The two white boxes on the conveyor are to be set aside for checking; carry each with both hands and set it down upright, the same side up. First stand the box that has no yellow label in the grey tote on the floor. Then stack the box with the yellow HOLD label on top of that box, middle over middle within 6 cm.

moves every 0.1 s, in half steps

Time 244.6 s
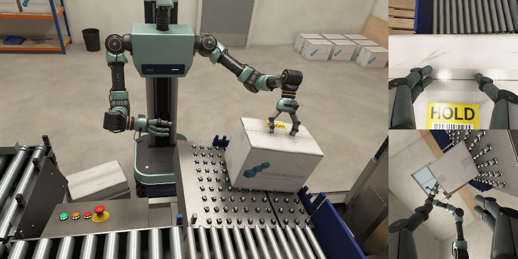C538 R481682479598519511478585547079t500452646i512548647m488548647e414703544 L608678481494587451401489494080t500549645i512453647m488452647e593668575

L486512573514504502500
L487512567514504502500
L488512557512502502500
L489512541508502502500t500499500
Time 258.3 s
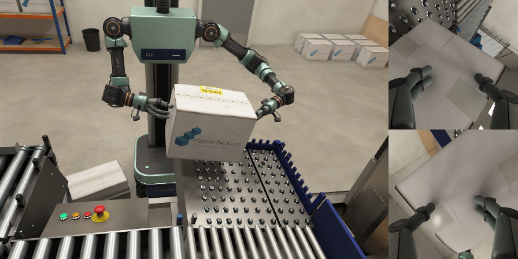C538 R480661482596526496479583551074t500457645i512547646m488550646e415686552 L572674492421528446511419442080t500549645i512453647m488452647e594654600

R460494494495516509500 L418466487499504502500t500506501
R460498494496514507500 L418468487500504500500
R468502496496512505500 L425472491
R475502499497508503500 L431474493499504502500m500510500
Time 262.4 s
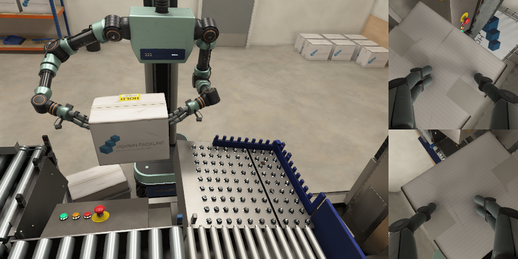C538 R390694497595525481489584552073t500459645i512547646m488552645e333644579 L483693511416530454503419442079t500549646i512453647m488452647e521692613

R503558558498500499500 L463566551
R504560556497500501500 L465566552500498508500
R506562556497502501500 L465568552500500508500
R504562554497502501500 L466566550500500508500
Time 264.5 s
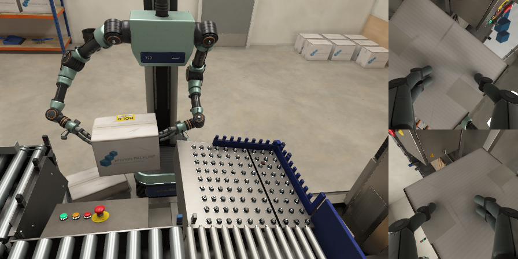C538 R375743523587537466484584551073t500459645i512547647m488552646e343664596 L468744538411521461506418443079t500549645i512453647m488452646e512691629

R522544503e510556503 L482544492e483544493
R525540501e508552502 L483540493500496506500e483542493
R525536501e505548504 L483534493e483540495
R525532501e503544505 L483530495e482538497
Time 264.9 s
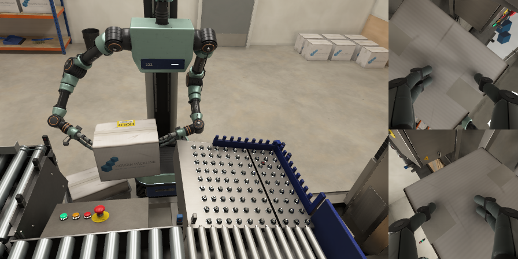C538 R375754523587537466484584552073t500459645i512547647m488552646e344675595 L468754538411521461505418443079t500549645i512453647m488452646e512700629

R522524503e496536505 L481524494e479538502
R522510503e494520506 L481508494e477526501
hold
Lt500502501
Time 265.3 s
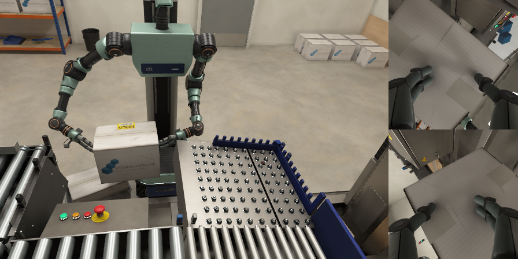C538 R375757523587537466485584552073t500459645i512547646m488552646e343679596 L468757538411521461505418443079t500549645i512453647m488452646e511706630

hold
hold
R520500504499498497500 L478500495
R516508509498500499500 L474510496500498508500
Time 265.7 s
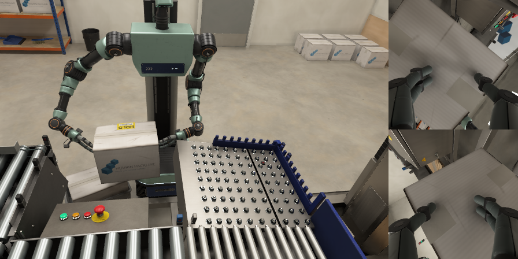C538 R374758523586537466484584552073t500459645i512547647m488552646e343679596 L468759538410521461506418443079t500549646i512453647m488452647e511706629

R508522513497504503500 L465526499499502510500
R501536517496508505500 L458538500498506512500
R497542518496510505500 L452542500498506514500
R495544517496510505500 L450544499500508515500
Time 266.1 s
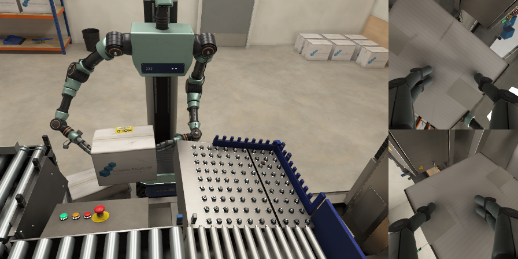C538 R369767526581541459484584552074t500458645i512547646m488552646e346683597 L463768540407516466506418444079t500549646i512453647m488452647e512708622

R493544515496512505500 L449542497500508515500
R493544515496512507500 L447542496500508515500
R493542515496512507500 L445540495500508513500
R493542515496512505500 L445536495500508513500
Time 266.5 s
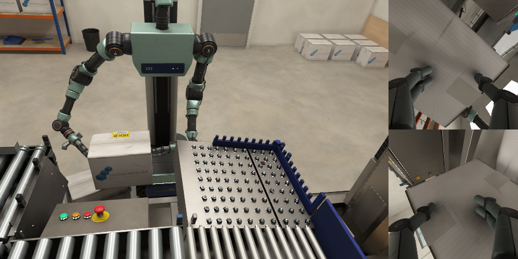C538 R363777529573546450484584552074t500459645i512547646m488552646e350687597 L457779540404510474506418443079t500549646i512453647m488453647e513711608

R496538511496512505500 L447528494499506510500t500501500
R500530508499510504500 L452520493500504508500
R506522508499506502500 L458510495502502507500
R511514505497504501500 L461502496t500501499
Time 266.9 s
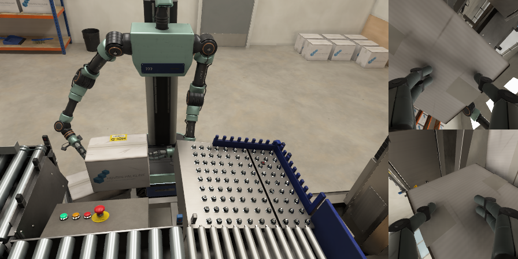C538 R359784531567549444484583554074t500458645i512547647m488552646e354691596 L452785540403508479505418443078t500548646i512453647m488453647e514712592

L468494496500498506500
Lt500502500m500515501
hold
hold
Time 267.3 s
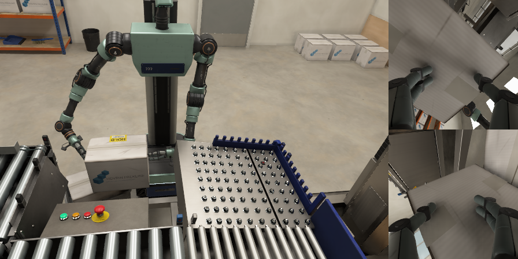C538 R358785531566549443484583554073t500459645i512547647m488552646e354692596 L452786540402508480505418443078t500548645i512453647m488453647e515711589

R521496500
R521504500e506514500 L474496496t500503500e485508502
R523516499e504526501 L474508496e485520502
R523522499e503532503 L474516496e485526500
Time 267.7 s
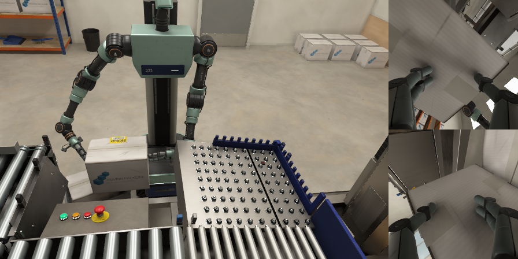C538 R358788531566549443484583554073t500459645i512547647m488552646e355694596 L452789540402508480505418443078t500549645i512453647m488454647e514713589

R523514501e503524503 L474508496m500513500e485520500
R521502500 Lt500501501e485506500
Lm500510501
Lm500509501
Lt500498501m500508501
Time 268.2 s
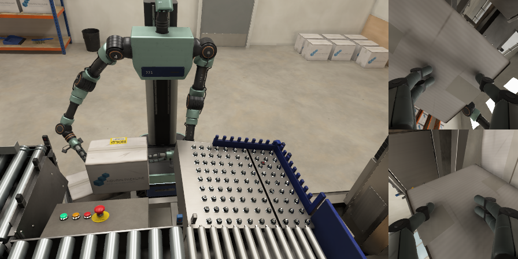C538 R358790531566550444484583554075t500456645i512547646m488549646e354696596 L452790540402508479506418443079t500551645i512453647m488456646e514716590

Lm500507501
Lt500497501m500506502
R522500503 L473492498m500506502
L473494498m500505502e486502498
R523500501 Lt500497500e484502503
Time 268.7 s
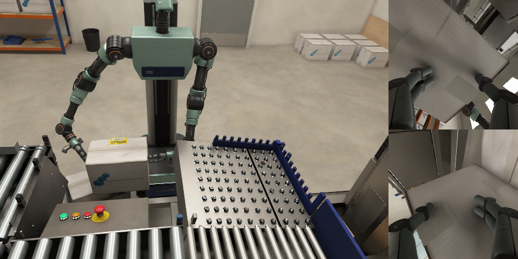C538 R358790531566550444483583554076t500455646i512547646m488548646e354697596 L452791540402507479506418443079t500550646i512453647m488455647e515716589

Lm500505501
Lm500504501
hold
Lm500504502
R519498500 Lm500504502
R513498500t500497500i500501500m500500501 Lm500503502
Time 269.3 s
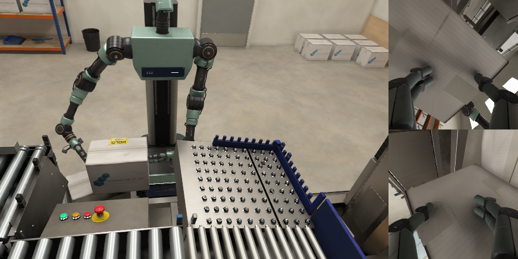C538 R358790531566550444483583554076t500454646i512547646m488548646e354697596 L452791540402507479507418443078t500548645i512453647m488454647e515717589

R507496498t500495500i500503500m500502501
R501496498499500497500t500495500 Lt500499501
R495496496t500494500m500502501 Lm500504501
R489496496t500494500m500503501 L480492498
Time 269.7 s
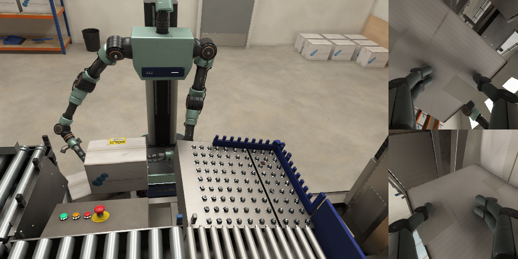C538 R356790531566550444483583554080t500451646i512549647m488549646e354697594 L450790540402506479507418443077t500546646i512453647m488452647e514717589

R481496494500500500500t500494500i500501500 Lt500502500
R472496495499498502500t500496500m500503500 Lm500505500
R468496494499498504500t500499500m500501500 Lt500502500
R478496495499500502500t500501500 Lt500502500
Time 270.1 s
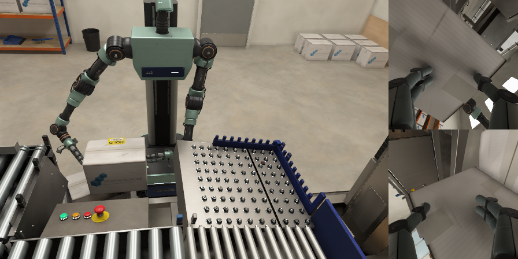C538 R350790530566551445481583553086t500447646i512550647m488551647e354698588 L449790540403506479507418443078t500548646i512453647m488453647e513716589

Rt500502500m500499500
Lt500502500m500504500
hold
Lm500503499
hold
Lt500502499
R502498501
Lm500501500
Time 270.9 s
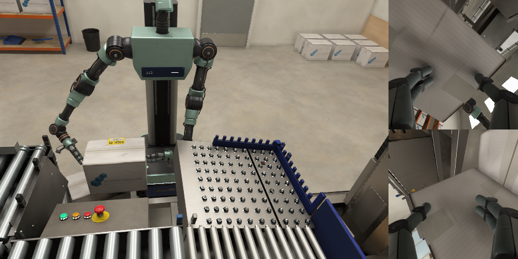C538 R350790529566550445482583553085t500448646i512550647m488551647e354698587 L449790540403506479508418443080t500550645i512453647m488454646e513716589

Lt500499500
Lm500501501
Lt500499500i500499500m500500501
L499498502t500502500i500497500m500497501
L504498501m500496501
L510498503t500502500
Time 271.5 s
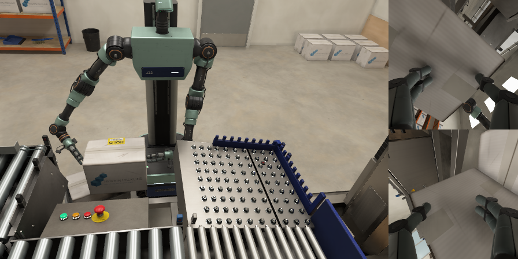C538 R350790529566550445482583553085t500448646i512550647m488551647e354698587 L449790540403506479508418443083t500551645i512451647m488451647e513717589

L515500505m500496500
L513500504m500499500
hold
hold
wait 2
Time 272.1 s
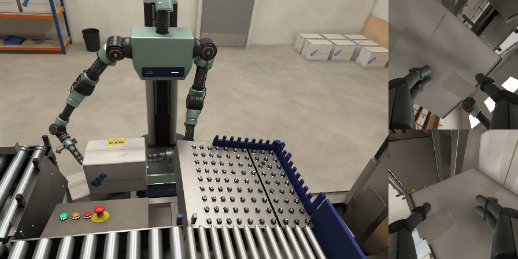C538 R350790529566550445482583553085t500448646i512550647m488551647e354698587 L451790540403506478508418443084t500551645i512450647m488450647e514717590

L502498501
L504500499
hold
hold
hold
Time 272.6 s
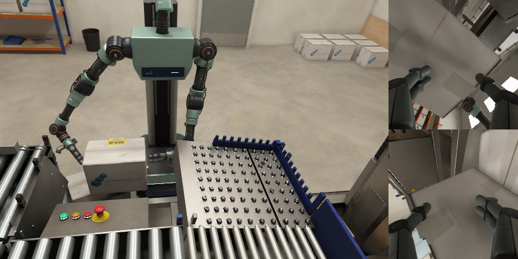C538 R350790529566550445482583553085t500448646i512550647m488551647e354698587 L452790540403506478508418443084t500551645i512450647m488450647e514717590

R500494500 L502496501e500496500
R500484500e499486502 L502486501e500486500
R502470501e499472502 L502472501e500472500
R501458503e499460504 L500460500e499462504
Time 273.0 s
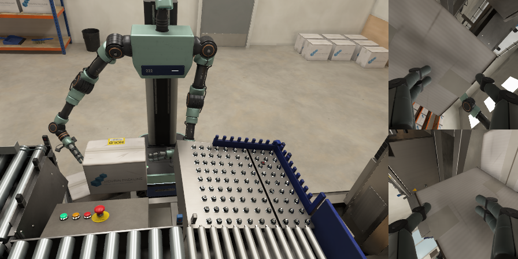C538 R350785529566550445482583553085t500448646i512550647m488551647e354695588 L452786540403506478508418443084t500551645i512450647m488450647e514714590

R501448503e493450515 L499450502e494460519
R502446501e490448518 L499446502e494460527
R502452501e495454509 L501452503e496460513
R500456500e499458502 L502456501e499458502
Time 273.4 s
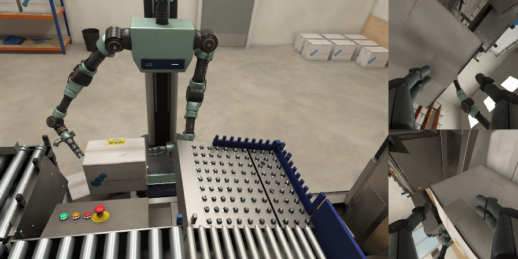C538 R350775529566551445482582554085t500448646i512550647m488551647e352685591 L452776540403506478508418443084t500552645i512450647m488450647e513706594

R502462501e503462497 L502462501e502460494
R502460501e501462498 L500460500e501460498
R502462501500500500500e501462496 L500462500e501460496
R500460500e501462496 L500460500e501458496
